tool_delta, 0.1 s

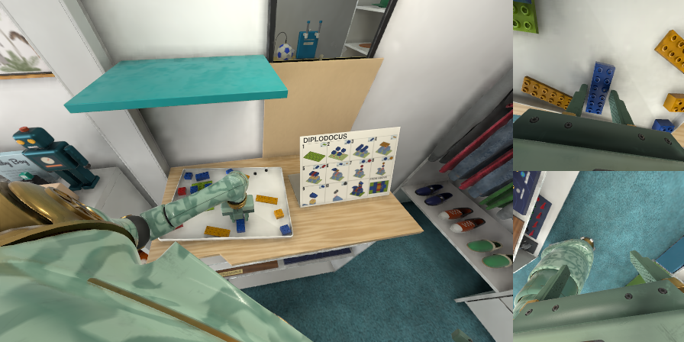R 387 651 -74, 0 100 0, 86 0 -51, 110. L -65 615 320, 1 100 0, 99 -1 13, 40. Base. Head 31 47. Camera 646, 0 73 68, 100 0 0

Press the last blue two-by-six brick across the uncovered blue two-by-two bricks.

R500500500 L500500502500500500500 B500500500 E499500
